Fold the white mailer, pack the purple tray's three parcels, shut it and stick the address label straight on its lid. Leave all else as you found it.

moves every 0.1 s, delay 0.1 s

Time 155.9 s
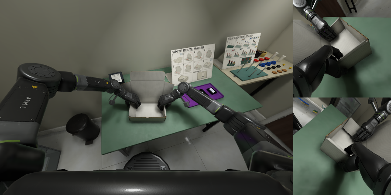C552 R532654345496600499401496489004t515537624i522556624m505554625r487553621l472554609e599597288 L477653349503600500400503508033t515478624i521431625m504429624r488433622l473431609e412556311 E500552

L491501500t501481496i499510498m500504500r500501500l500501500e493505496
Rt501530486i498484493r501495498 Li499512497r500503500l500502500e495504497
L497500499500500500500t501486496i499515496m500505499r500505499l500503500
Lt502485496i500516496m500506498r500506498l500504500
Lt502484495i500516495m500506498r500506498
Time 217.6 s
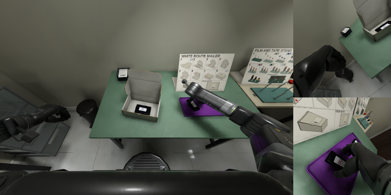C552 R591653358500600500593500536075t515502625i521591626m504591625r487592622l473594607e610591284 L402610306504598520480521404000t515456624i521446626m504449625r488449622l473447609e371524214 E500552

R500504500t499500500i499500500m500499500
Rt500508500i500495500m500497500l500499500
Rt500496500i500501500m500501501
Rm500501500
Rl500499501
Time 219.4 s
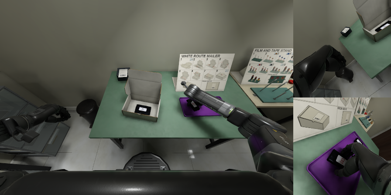C552 R591656359501600500593499536063t515507625i521585626m504585625r487585622l473585609e609592284 L402610306504598520480521404000t515456624i521446626m504449625r488449622l473447609e371524214 E500552

Rt500503500i500495500m500495500r500495500l500495500
Ri500495500m500495500r500495500l500495500
Rt500503500i500495500m500495500r500495500l500495500
Rt500503500i500494500m500495500r500495500l500495500
Rt500504500i500494500m500495500r500495500l500495500
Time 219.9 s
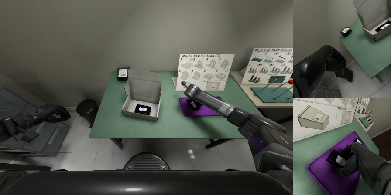C552 R591656358501600500593499536051t515511625i521577626m504576625r488576622l473576609e609592284 L402610306504598520480521404000t515456624i521446626m504449625r488449622l473447609e371524214 E500552

Rt500501500i500499500m500499500r500495500l500497500
Rt501514498i500494499m500498499
Rt502529494i500488497m500495498r500496499
Rt502538490i500482495m500491497r500495499
Rt501535491i500481495r500494498
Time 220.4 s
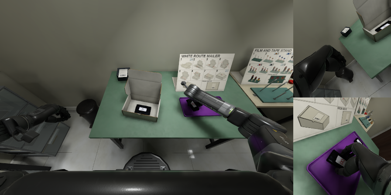C552 R591656358501600500593499536046t516513625i521575626m504574625r487572622l473572609e609592284 L402610306504598520480521404000t515456624i521446626m504449625r488449622l473447609e371524214 E500552

Rt501536490i500477494m501487497l500497500
hold
Rt501537490
Ri499479495r501495499
hold
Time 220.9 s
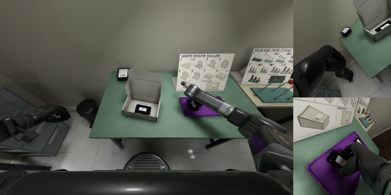C552 R591656358501600500593499536045t516514625i521574625m504573625r487571622l473569609e609592284 L401610306504598520480521404000t515456624i521446626m504449625r488449622l473447609e371524214 E500552

R500497500
R500484500
R500469500e509486502
R499458499500499500500
R494457496500497500500
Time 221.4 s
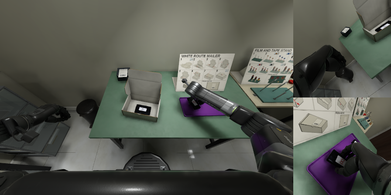C552 R591648358501600501593499536045t516514625i521574626m504573626r488572622l473569609e611590284 L401610306504598520480521404000t515456624i521446626m504449625r488449622l473447609e371523214 E500552

R478466488500492500500
R463477479499486500500t500538489
R452486473499482500500
R449491472499481500500e497502502
R448493472499481501500e494503505
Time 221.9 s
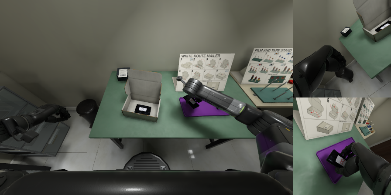C552 R575634350501600501584499554045t516514625i521574626m504573626r488572622l473569609e614586284 L401610306504598520480521404000t515456624i521446626m504449625r488449622l473447609e371523214 E500552

R449492473500481501500e491504507
R449492472500481501500e487507508
R449493472500481500500e484508511
R449493471499481500500e480509513
R449492472499481500500e477509515
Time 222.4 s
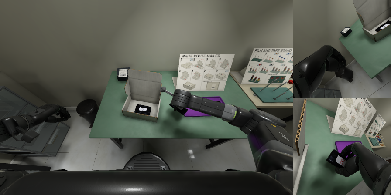C552 R549631336501600501562499579045t516514625i521574626m504573626r488572622l473569609e608589287 L402610306504598520480521404000t515456624i521446626m504449625r488449622l473447609e371523214 E500552

R449492472499480501500e473508516
R450493473499481500500e470508517
R449492474500481500500e466508518
R448492478500482501500t499537489e461506519
R448496494500487501500e457503520
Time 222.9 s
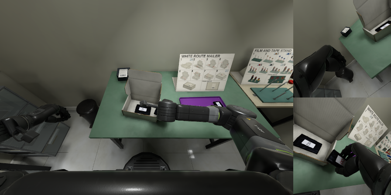C552 R523627322501600501532499595045t516514625i521574626m504573626r488572622l473569609e594593296 L402610306504598520480521404000t515456624i521446626m504449625r488449622l473447609e371524214 E500552

R449499512499493500500e453500520
R450501526e452498518
R453503532e455496514
R462507538e465495510
R473511542501500501500e476495507
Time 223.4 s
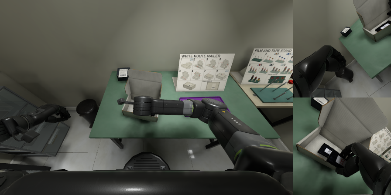C552 R498628330501600499523500597045t514514624i521574626m504573626r488572622l473569609e572594305 L402611306504598520480521404000t515456624i521446626m504449625r488449622l473447609e372524214 E500552

R486515542e487497504
R496514536e493497503
R501509522t502537490m500488496
R502504509
hold
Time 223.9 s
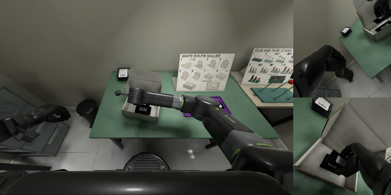C552 R492633346501600500523500597045t515514624i521574626m504573626r488572622l473569609e564591307 L402610306504598520480521404000t515456624i521446626m504449625r488449622l473447609e372524214 E500552

hold
hold
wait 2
R502499501
hold
Lt501496499
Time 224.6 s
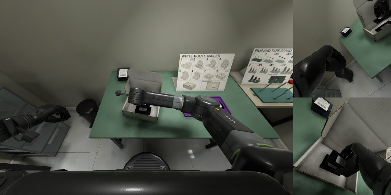C552 R492634346500600500523499597045t515514624i521574626m504573625r488572622l473569609e565592307 L402610306504598520480521404000t515456624i521446626m504449625r488449622l473447609e372524214 E500552

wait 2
R501509501 Lt500497498
R502519503
R502528502
R501530502 Lt500497499
R501529500
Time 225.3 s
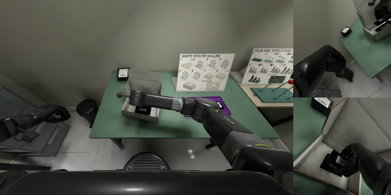C552 R493640347500600500523500597045t515514624i521574626m504573625r488572622l473569609e565594306 L402610306504598520480521404000t515456624i521447626m504450625r488449622l473447609e372524214 E500552

R501523500
R501518500
R501512500e499502499
R501506500
hold
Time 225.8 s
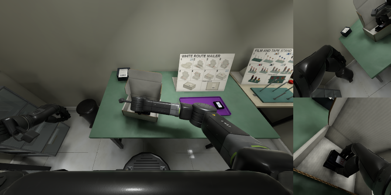C552 R493651347500600500523500597045t515514624i521574626m504573625r488572622l473569609e564598303 L402610306504598520480521404000t515457624i521447626m504450625r488449622l473447609e372523214 E500552

hold
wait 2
R501500500t502529494i500484496m500491497r500496499
Rt500510499i500495499m500497499r500499500
Rt500499500i500501500m500501500r500501500l500501500
Rt499499500i500501500m500501500r500502500l500502500
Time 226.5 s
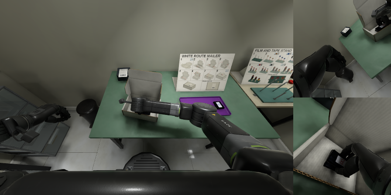C552 R493652347500600501523499597047t515512624i521574626m504573625r487572622l473569609e564598303 L402610306504598520480521404000t515457624i521447626m504450625r488449622l473447609e372523214 E500552

Rt500499500i500502500m500502500r500502500l500503500 Lt501496499
Rt500499500i500502500m500502500r500503500l500503500
Rt500497500i500506500m500506500r500507500l500507500
Rt500494500i500510500m500511500r500512500l500517500
Rt500490500i500514500m500515500r500515500l500519499 Lt500497499
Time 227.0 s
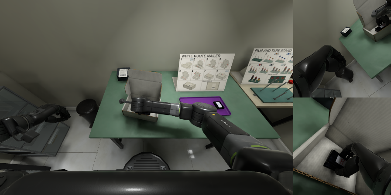C552 R493652347500600500523499597055t515509624i521580626m504579626r487578622l473575609e564598303 L402610306504598520480521404000t515456624i521447626m504450625r488449622l473447609e372523214 E500552

Rt500487500i500516500m500517500r500517500l500518496
Rt500489500i500513500m500513500r500514500l500511496
Rl500507497
Rt500498500l499505498
hold
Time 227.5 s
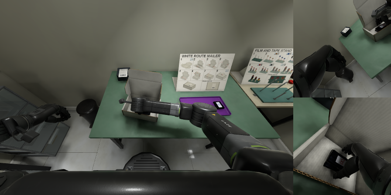C552 R493652347500600500523499597090t515494625i521599626m503598626r487599622l473598606e564598303 L402610306504598520480521404000t515456624i521447626m504450625r488449622l473447609e372523214 E500552

R501497500
R500484500
R500470499
R501460497
R501458492e502485509
